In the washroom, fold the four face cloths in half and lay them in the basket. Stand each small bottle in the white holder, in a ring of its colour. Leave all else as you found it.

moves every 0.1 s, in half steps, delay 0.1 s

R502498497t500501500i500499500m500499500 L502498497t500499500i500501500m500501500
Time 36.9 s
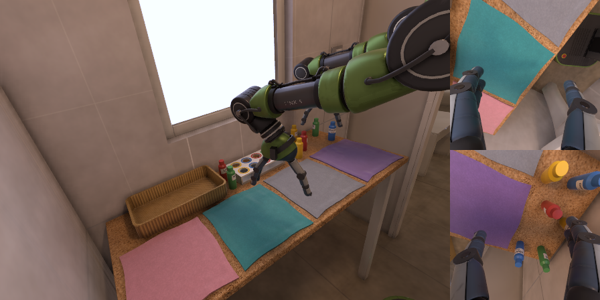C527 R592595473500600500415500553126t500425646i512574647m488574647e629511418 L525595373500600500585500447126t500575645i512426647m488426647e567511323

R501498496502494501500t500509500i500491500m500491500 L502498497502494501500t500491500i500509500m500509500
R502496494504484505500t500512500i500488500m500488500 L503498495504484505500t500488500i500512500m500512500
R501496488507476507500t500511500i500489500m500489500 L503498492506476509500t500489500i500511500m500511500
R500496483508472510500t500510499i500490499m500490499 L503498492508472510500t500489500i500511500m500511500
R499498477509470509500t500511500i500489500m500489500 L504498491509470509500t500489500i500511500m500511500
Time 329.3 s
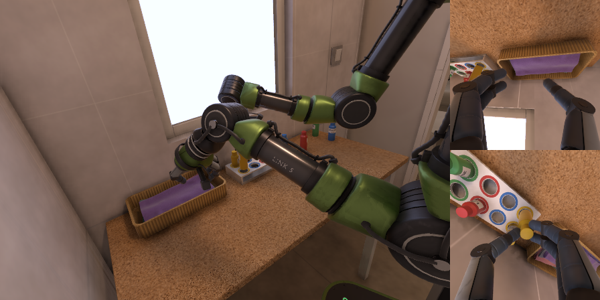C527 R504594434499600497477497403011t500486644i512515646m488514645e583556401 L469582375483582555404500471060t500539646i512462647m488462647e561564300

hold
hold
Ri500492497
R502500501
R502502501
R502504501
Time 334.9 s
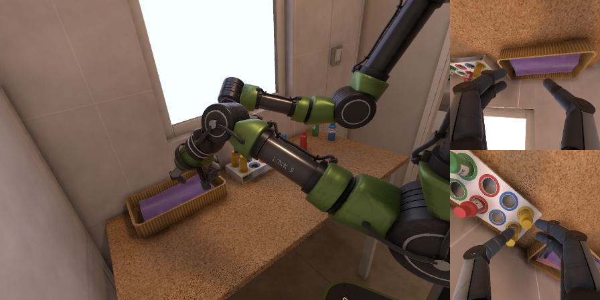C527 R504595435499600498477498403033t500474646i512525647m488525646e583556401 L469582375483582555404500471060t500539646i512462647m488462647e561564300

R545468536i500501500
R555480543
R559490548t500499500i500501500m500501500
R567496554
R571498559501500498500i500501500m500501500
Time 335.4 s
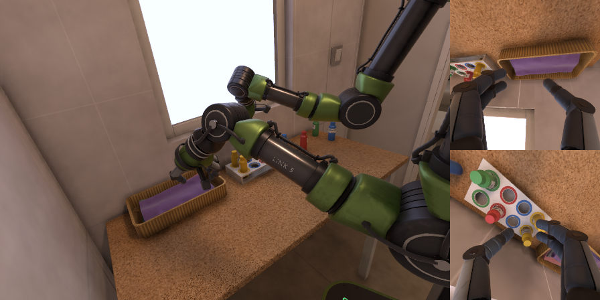C527 R513589443499600498477498403035t500473646i512526647m488526646e589558403 L469582375483582555404500471060t500539646i512462647m488462647e561564300

R576500563
R579500565t500499500i500501500m500501500
R581500566
R581498566503500500500t500499500i500501500m500501500
R577498564
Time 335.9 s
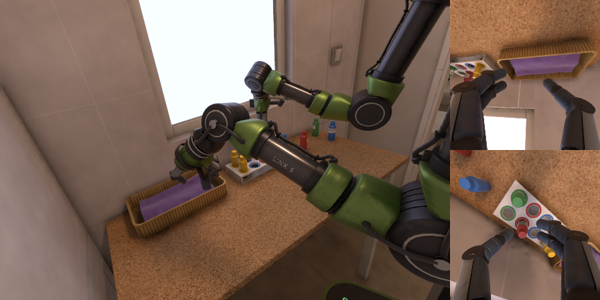C527 R529589457499600498478498403038t500472646i512527647m488527647e599561404 L469582376483582555404500471060t500539646i512462647m488462647e561564300

R574498559t500499500i500501500m500501500
R569500555
R562504551t500499500i500501500m500501500
R554516545
R547528540503500500500t500499500i500501500m500501500
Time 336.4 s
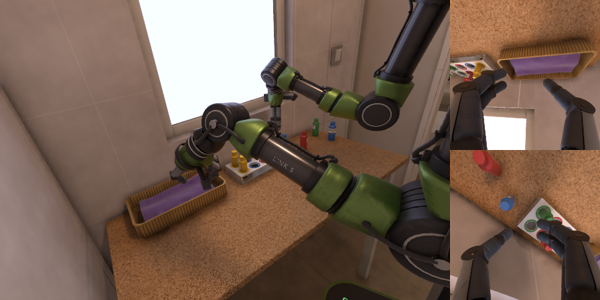C527 R545589470499600498478498403040t500471646i512528647m488528647e606562404 L469582376483582555404500471060t500539646i512462647m488462647e561564300

R543540533i500501500
R538544526
R525532517
hold
hold
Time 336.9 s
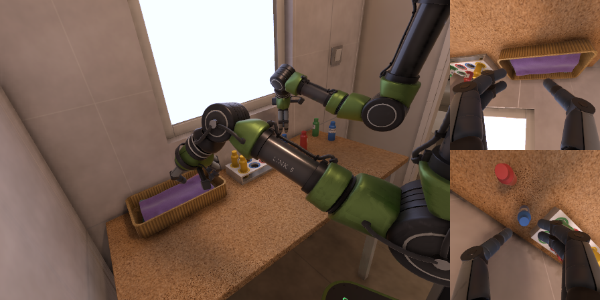C527 R553597478500600499478499403041t500470646i512529647m488528647e610563403 L469582376483582555404500471060t500539646i512462647m488462647e561564300

hold
hold
R501506498t500501500i500499500
R502514497501500498500
R504524498t500505499i500497500m500497500
R504526498t500504500i500497500
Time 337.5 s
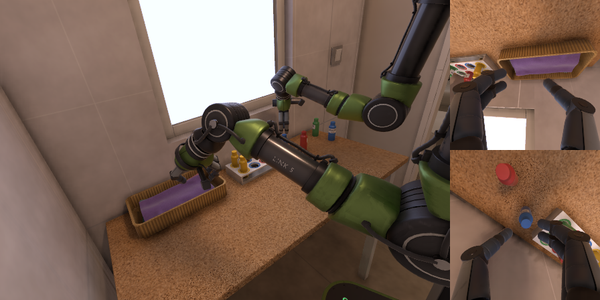C527 R554599478500600500478500403040t500471646i512528647m488528647e611563403 L469582376483582555404500471060t500539646i512462647m488462647e561564300

R501528498t500503499
R501528498t500507499i500494499m500495499
R500526500t500501500i500499500m500499500
R501522498t500505499i500496499m500496499
R501514498t500499501i500499501m500499501
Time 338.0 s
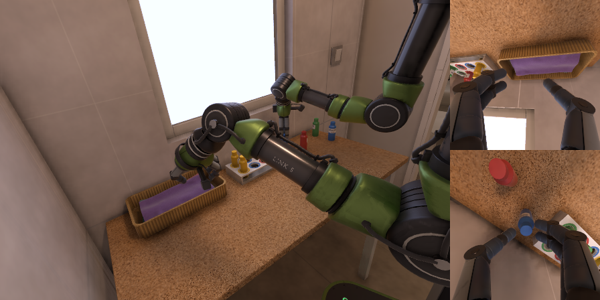C527 R554605478500600500478500403029t500477645i512523646m488524646e611563402 L469582376483582555404500471060t500539646i512462647m488462647e561564300

R501506498t500503500i500497500m500498500
Rt500498501i500500501m500500501
Rt500502500i500497500m500497500
Rt500502499i500497499
Rt500502500i500498500m500497500
Rt500503499i500497499m500497499
Rt500501501i500498500m500497500
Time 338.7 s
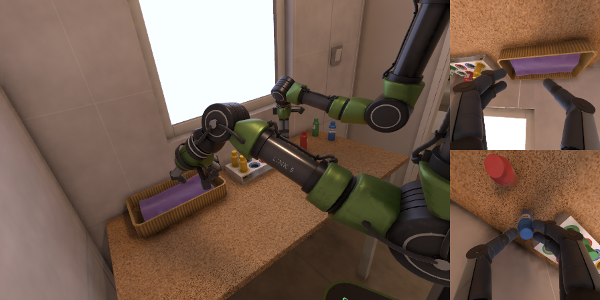C527 R554607478500600500478500403021t500481645i512519646m488519646e612563402 L469582376483582555404500471060t500539646i512462647m488462647e561564300

Rt500501500
Rt500505499i500496499m500495499
Rt500501500i500499500m500499500
Rt500506498i500496499m500496499
Rt500499500i500500501m500500501
Rt500503499i500498499m500497499
Rt500505499i500496499m500496499
Rt500506498i500495498m500495498
Rt500508497i500494498m500494498
Ri500493498m500494498
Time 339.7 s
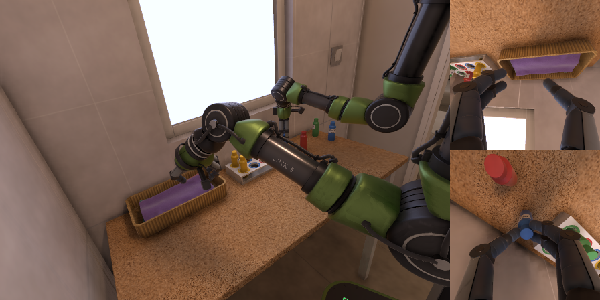C527 R554607478500600500478500403013t500485644i512515646m488515646e612563402 L469582376483582555404500471060t500539646i512462647m488462647e561564300

Rt500508497i500492497m500493497
hold
Rt500508497m500493497
Rt500509497m500493498
hold
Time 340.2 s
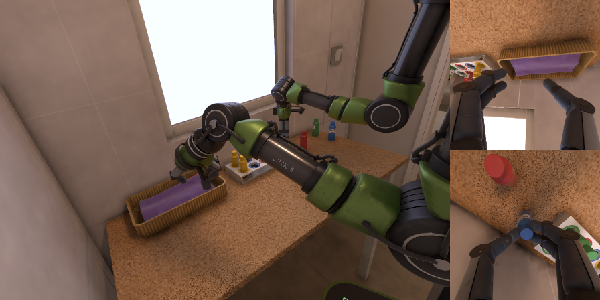C527 R554607478500600500478500403011t500486644i512515645m488514645e612563402 L469582376483582555404500471060t500539646i512462647m488462647e561564300

Ri500492498
hold
hold
R501482498
R501464498499500502500t500509497i500491497m500492497
R501446498
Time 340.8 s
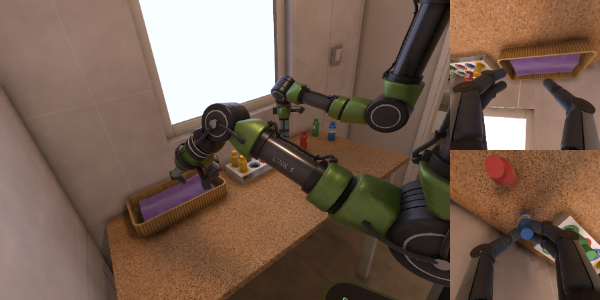C527 R554606478500600500478500403011t500486644i512515646m488514646e612563402 L469582376483582555404500471060t500539646i512462647m488462647e561564300

R501440498498500503500
R498434496
R492432494
R481428489
R470428484
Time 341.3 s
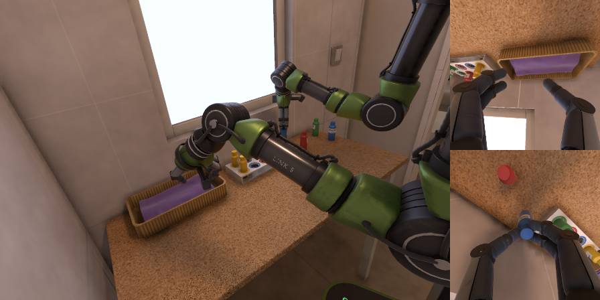C527 R553592478499600499478499403011t500486644i512515646m488514646e610563404 L470582376483582555404500471060t500539646i512462647m488462647e561564300

R460432480
R454440475
R446446472
R440452468
R430458464
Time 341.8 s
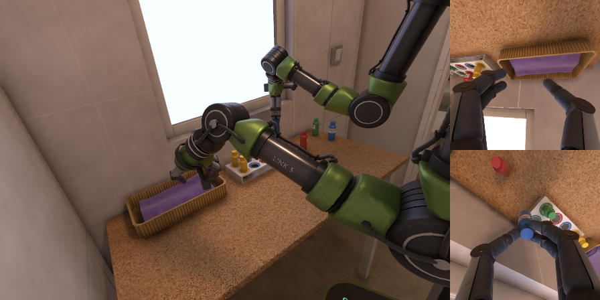C527 R543579473499600499478499403011t500486644i512515646m488514646e602561408 L469582376483582555404500471060t500539646i512462647m488462647e561564300

R425466460
R422476458
R420488457
R420494454
R420498454
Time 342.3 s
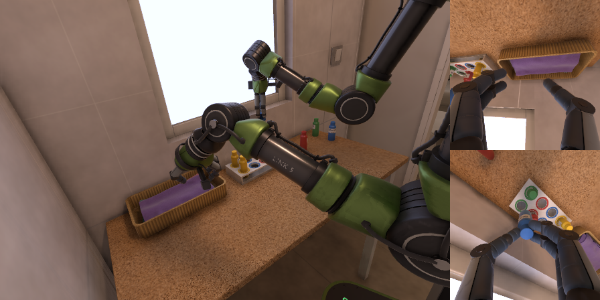C527 R526574464499600499478499403011t500486644i512515646m488514646e591557410 L469582376483582555404500471060t500539646i512462647m488462647e561564300

R426500456
R433504460
R444518466
R453536472
R469554481
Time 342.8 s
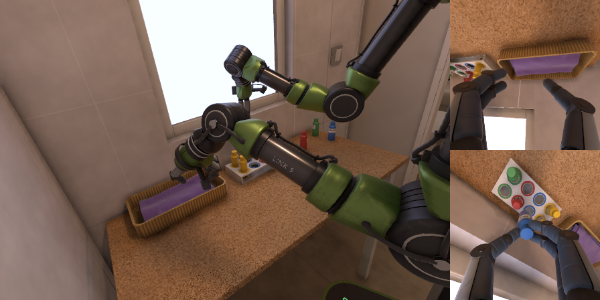C527 R511576456499600499478499403011t500486644i512515646m488514646e582554409 L469582375483582555404500471060t500539646i512462647m488462647e561564300

R484564489
R495564494
R500562497i500490496
R500556500
R500550500
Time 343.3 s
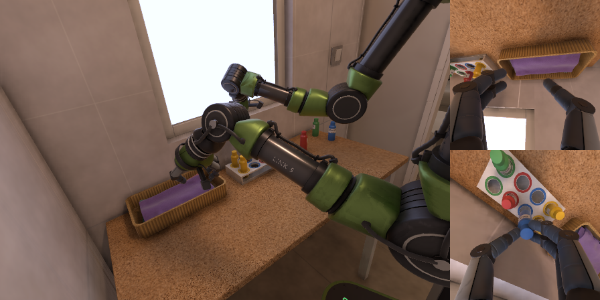C527 R508589454499600499478499403011t500486644i512514646m488514646e582554407 L469582375483582555404500471060t500539646i512462647m488462647e561564300

R501534498
hold
hold
hold
hold
R502500501
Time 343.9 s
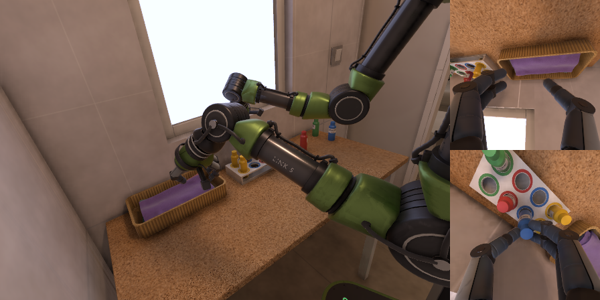C527 R507595454499600499478499403011t500486644i512514646m488514646e584555407 L469582375483582555404500471060t500539646i512462647m488462647e561564300

hold
R502502501498500499500
hold
R503504500
R501506498
R501508498
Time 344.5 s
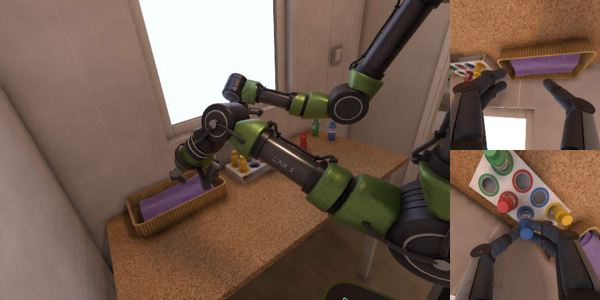C527 R507596454499600498478498403011t500486644i512514646m488514646e583555407 L469582376483582555404500471060t500539646i512462647m488462647e561564300

R501510498
R503510500
R503510500
R503510500
R503512500
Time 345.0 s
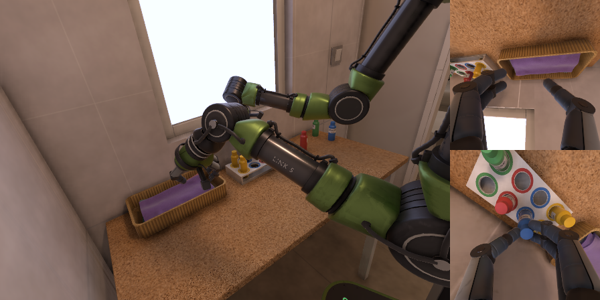C527 R507598454499600498478498403011t500486644i512514646m488514646e584555407 L469582375483582555404500471060t500539646i512462647m488462647e561564300

R503512500
R501512498
R501512498
R501512498
R503512500
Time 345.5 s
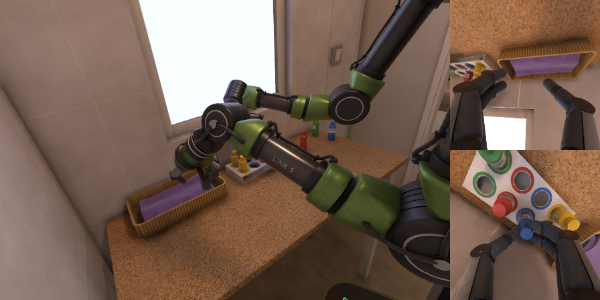C527 R507601454499600498478498403011t500486644i512514646m488514646e584555407 L469582376483582555404500471060t500539646i512462647m488462647e561564300

R503512500
R503510500
R500510500
R500510500
R500512500
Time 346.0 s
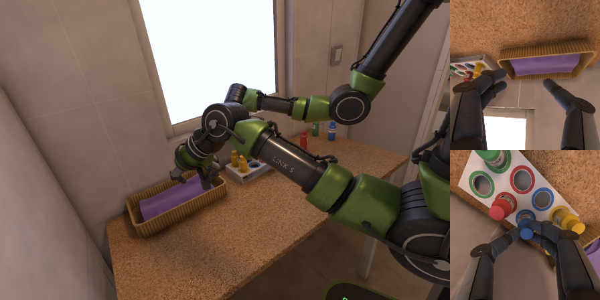C527 R508604454500600498478498403011t500486644i512514646m488514646e584555407 L469582376483582555404500471060t500539646i512462647m488462647e561564300

R503498500
Rm500493498
hold
hold
hold
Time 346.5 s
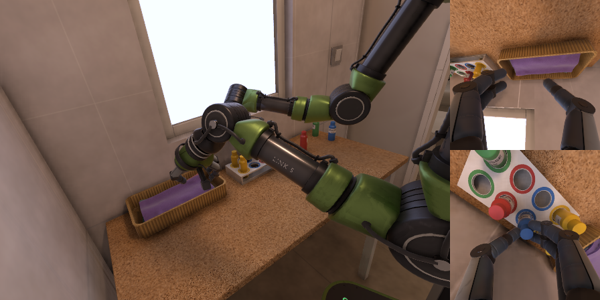C527 R507604454499600498478498403011t500486644i512514646m488514646e584555407 L469582376483582555404500471060t500539646i512462647m488462647e561564300

hold
Rt500508497i500492497m500494498
Rt500503499i500497499m500498499
Rt500499500i500501500m500501500
Rt500498500i500502500m500502500
Rt500498500i500502500m500502500
hold
Rt500497500i500503500m500503500
Rt500495500i500505500m500505500
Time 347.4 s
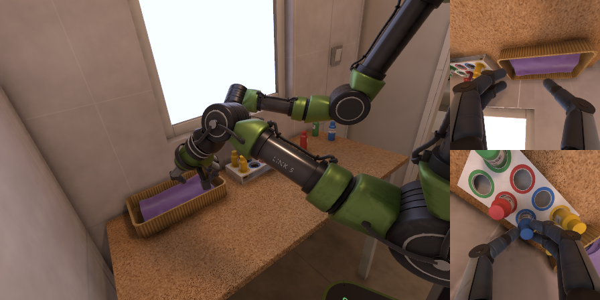C527 R507604454499600498478498403016t500483644i512517646m488516646e584555407 L469582375483582555404500471060t500539646i512462647m488462647e561564300

Rt500495500m500505500
Rt500496501
Rt500496501i500503501m500504501
R501496498
R501492498m500502500
R501486498i500501500
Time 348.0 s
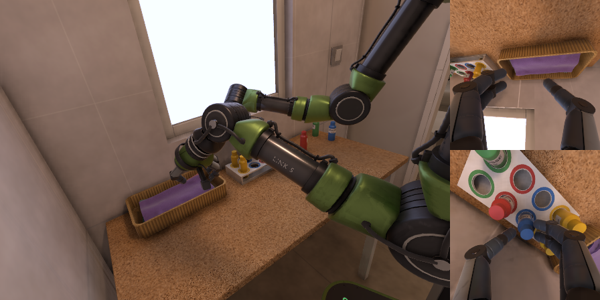C527 R507604454499600498478498403029t500476645i512523647m488523647e584555407 L469582375483582555404500471060t500539646i512462647m488462647e561564300

R503480500
R503474500
R503468500t500499500i500501500m500501500
R501466498
R501468498
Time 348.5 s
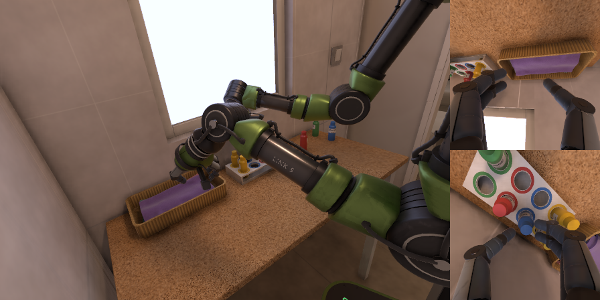C527 R507600454499600498478498403031t500475645i512523647m488523646e584555407 L469582375483582555404500471060t500539646i512462647m488462647e561564300

R501478498
R503488500
hold
hold
hold
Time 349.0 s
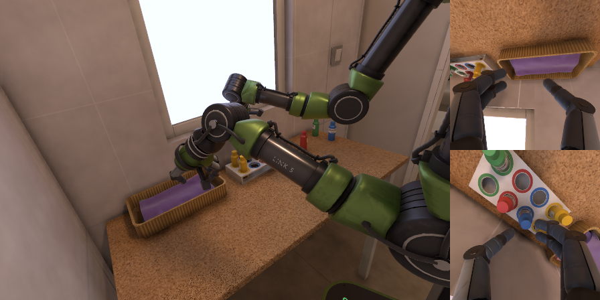C527 R507596454499600498478498403032t500475645i512524647m488524646e583555407 L469582375483582555404500471060t500539646i512462647m488462647e561564300

R517486504t500499500i500501500m500501500
R529472511500502500500
R543464515
R549466517500502500500i500501500m500501500
R555478519500502500500
R560488522501504498500
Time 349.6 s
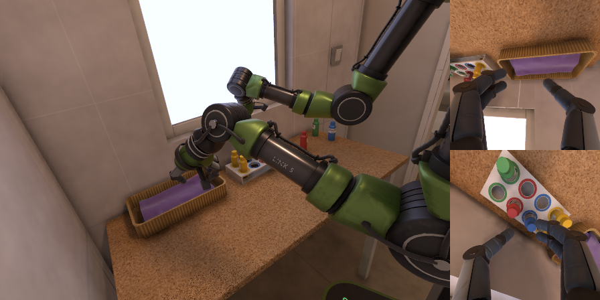C527 R513591456499600498477498403034t500474645i512525647m488525646e587556407 L469582375483582555404500471060t500539646i512462647m488462647e561564300

R565496526
R571498528501504498500t500499500i500501500
R575500528500504500500
R580500529
R585500532500504500500
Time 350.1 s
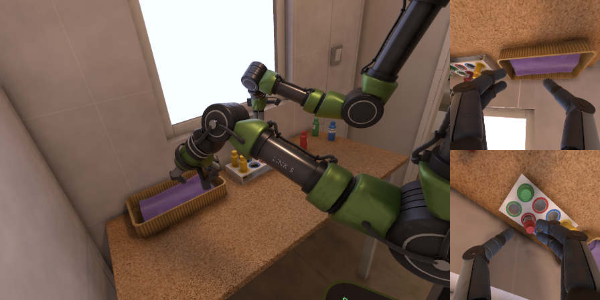C527 R527589462499600498474498403035t500473645i512526647m488525646e596560406 L469582376483582555404500471060t500539646i512462647m488462647e561564300

R589498533501504498500m500501500
R591498534501504498500
R592498535501504498500
R594500536503504500500
R599500537502504501500t500499500i500501500m500501500
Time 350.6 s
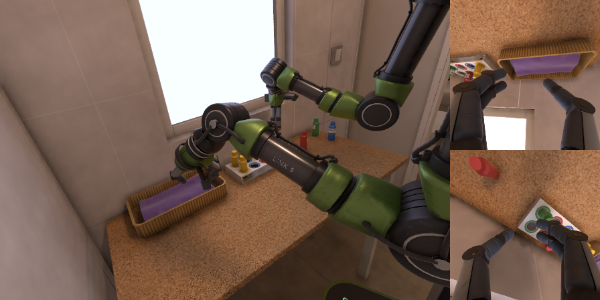C527 R546589470500600498472498404036t500473645i512526647m488526646e606562404 L469582376483582555404500471060t500539646i512462647m488462647e561564300

R600500535500504500500
R601498537501504498500
R599498537501504498500
R599498537501506498500t500499500
R595498535
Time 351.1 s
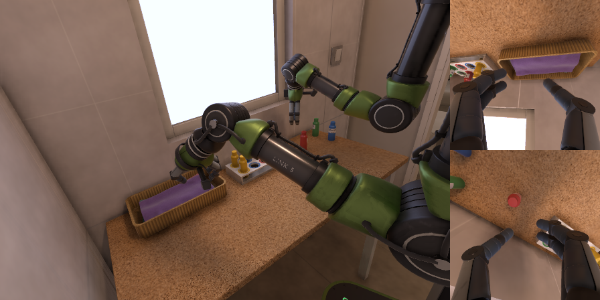C527 R568589478499600499469499405038t500472646i512527647m488527647e615564400 L470582376483582555404500471060t500539646i512462647m488462647e561564300

R594498534503504500500
R591500534503504500500
R589500533i500501500m500501500
R585500532501504498500
R581498530501504498500
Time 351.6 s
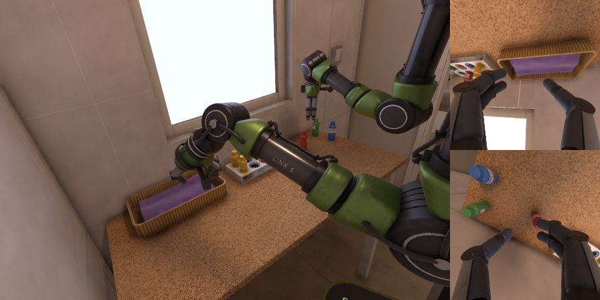C527 R588590486499600499466499406039t500471646i512527647m488527647e619564398 L470582376483582555404500471060t500539646i512462647m488462647e561564300

R575498528501504498500
R572498526501504498500t500499500i500501500m500501500
R566500524501504498500
R563504522
R555518519500504500500
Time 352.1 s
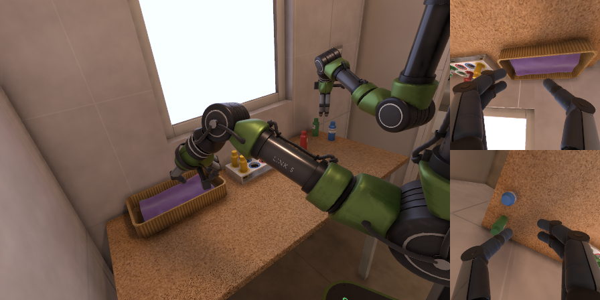C527 R604590493500600500463500407040t500471646i512528647m488528647e619564399 L469582376483582555404500471060t500539646i512462647m488462647e561564300

R549532517
R543540515
R540540513503502500500
R527528507
R513514502
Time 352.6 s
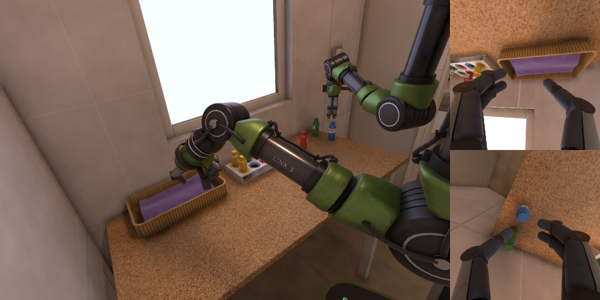C527 R615596497500600499461499408041t500470646i512529647m488529647e620564399 L470582376483582555404500471060t500539646i512462647m488462647e561564300

hold
hold
hold
R502506497i500499500m500499500
R502514497m500499500
R503522495t500504499i500496499m500497499
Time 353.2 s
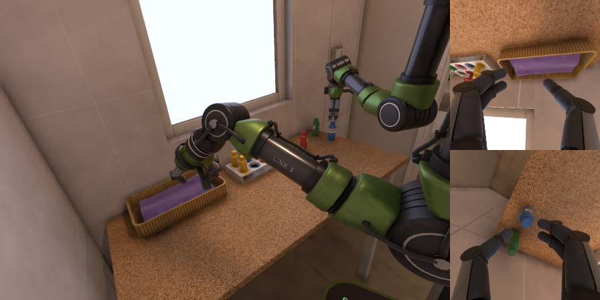C527 R616598498500600500461500408041t500470646i512528647m488528647e620564398 L469582376483582555404500471060t500539646i512462647m488462647e561564300

R503526495498498499500t500503500i500496500m500497500
R502528497i500497500m500498500
R501526498t500506499i500495499m500495499
R501526498t500501500i500499500m500500501
R501520498t500505499i500496499m500497500
